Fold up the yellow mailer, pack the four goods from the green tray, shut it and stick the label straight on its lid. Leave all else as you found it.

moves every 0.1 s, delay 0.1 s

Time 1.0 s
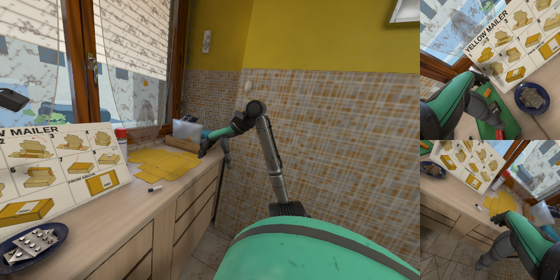C515 R511549366500600500414500552096t515488623i521606624m504606625r487607622l472604602e566573331 L392553302500600500585500448096t515512623i521394624m504394625r487393622l472396602e422561227 E441510

hold
E508502
E529507
E559515
E593524
E623532
E646537
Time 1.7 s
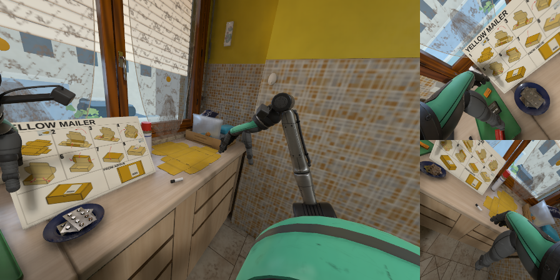C520 R544547359500600500429500571096t515488623i521606624m504606625r487607622l472604602e589571312 L413551326500600499570500429096t515512623i521394624m504394625r487393622l472396602e424559245 E455514

E659540
E662541
E653539
E634534
E605527
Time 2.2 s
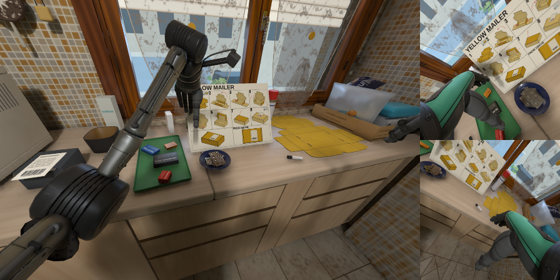C535 R624541289500600500501500600096t515488623i521606624m504606625r487607622l472604602e623565224 L509546358500600500499500400096t515512623i521394624m504394625r487393622l472396602e460553294 E500525

E570518
hold
hold
hold
hold
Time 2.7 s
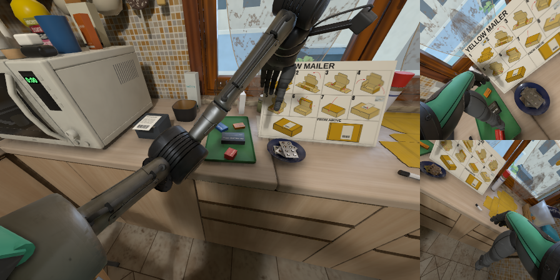C539 R637539249500600500531500595096t515488623i521606624m504606625r487607622l472604602e616563187 L548544350500600500469500405096t515512623i521394624m504394625r487393622l472396602e482552303 E518530

hold
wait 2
R500498500 L500497500
R500493499e499493497 L500492499e501494497
R499487499e499487496 L499486499e502488494
R499481498e498482497 L499480498501500500500e501481492
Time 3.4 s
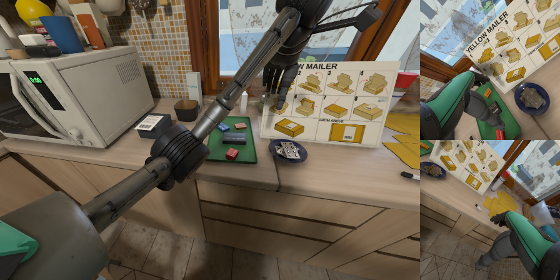C538 R638539249500600500531500595096t515488623i521606624m504606625r487607622l472604602e616563187 L549543350500600500468500405096t515512623i521394624m504394625r487393622l472396602e483551303 E518530

R499477498501500500500e499479499 L499477498e501477492
R500472499e500475500 L500472499e502472492
R500474500e500475500 L500474500e501473492
R500475500e500475500 L500475501e500473493
R500479500e499479499 L499480501e499477493
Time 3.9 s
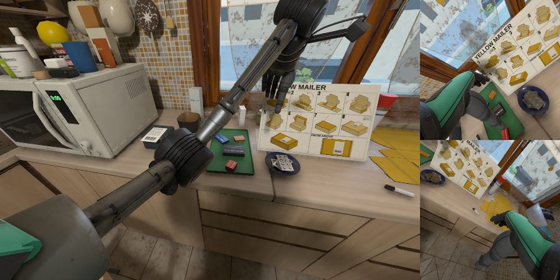C536 R639539253500600501531499595096t515488623i521606624m504606625r487607622l472604602e618563192 L551543355500600500468500405096t515512623i521394624m504394625r487393622l472396602e485551305 E518530

R499479500e499479499 L499480500e500477494
R499480500e498480499 L500480500e500478494
R500479500e499478499 L500478500e500476494
R500480500e499479499 L500479500e500477494
R500480500e499479499 L500480500e500478495
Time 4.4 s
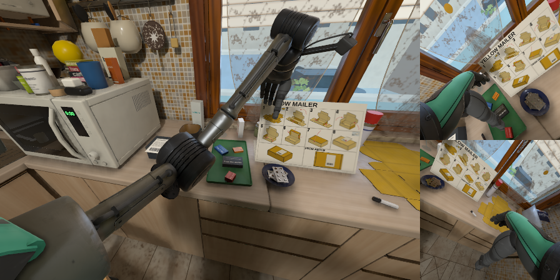C534 R640541257500600501531499595096t515488623i521606624m504606625r487607622l472604602e619564195 L552544359500600500468500405096t515512623i521394624m504394625r487393622l472396602e487550306 E518530

R500481500e499480499 L500482500e500479495
R500479500e499479500 L500480500e500477495
R500478501e499478500 L500478500e500476495
R500478500e499478500 L500479500e500476496
R500480500e499479500 L500480500e500477496
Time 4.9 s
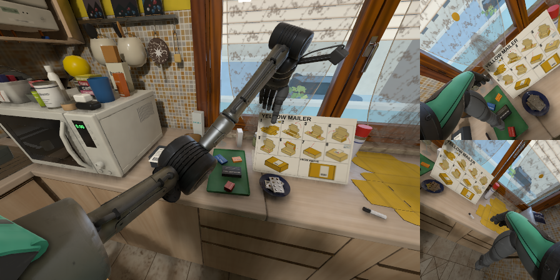C532 R642542261500600501531499595096t515488623i521606624m504606625r487607622l472604602e620565198 L553546362499600500468500405096t515512623i521394624m504394625r487393622l472396602e488551306 E518530

R500479500499500500500e499479500 L500480501e500477496
R500478501e499477501 L500478501e501476496
R500477501e499477501 L500478501e501476496
R500478501e498479502 L500479500e501477496
R499482500e497483502 L500482500499500500500e501480496
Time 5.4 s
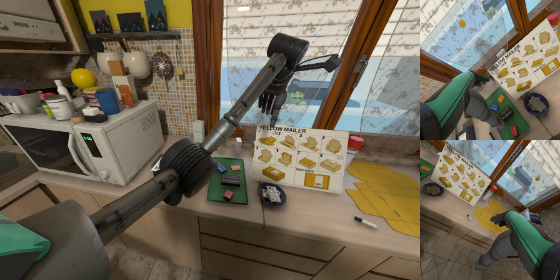C531 R643543263500600500531500595096t515488623i521606624m504606625r487607622l472604602e620566201 L554548365500600500468500405096t515512623i521394624m504394625r487393622l472396602e489551307 E518530

R499487500e497487501 L500487500e501485497
R500493500e498493500 L500493501e501492498
hold
hold
L500499500
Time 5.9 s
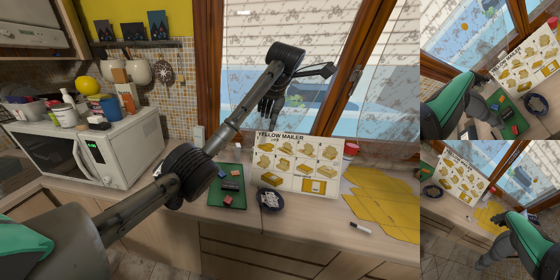C531 R643546264500600500531500595096t515488623i521606624m504606625r487607622l472604602e619568202 L554550366499600499468499405096t515512623i521394624m504394625r487393622l472396602e490552306 E518530

hold
hold
hold
B501498500
B502493500
B504487501
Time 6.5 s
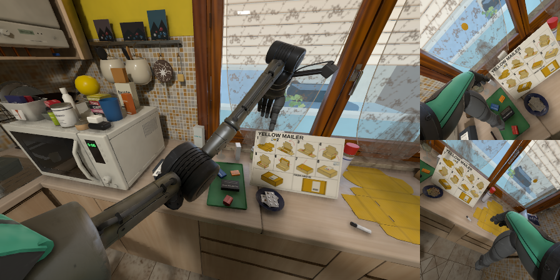C531 R643545264500600500531500595096t515488623i521606624m504606625r487607622l472604602e620568201 L555550366500600499468499405096t515512623i521394624m504394625r487393622l472396602e491552306 E518530

B505481501
B507475502
B509470502
B511465502
B512460502
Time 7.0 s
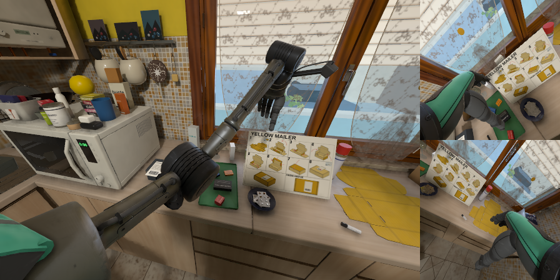C531 R643545264500600500531500595096t515488623i521606624m504606625r487607622l472604602e620568202 L554550366500600499468499405096t515512623i521394624m504394625r487393622l472396602e490552306 E518530

B514455503
B515450503
B516446503
B517443504
B519440504
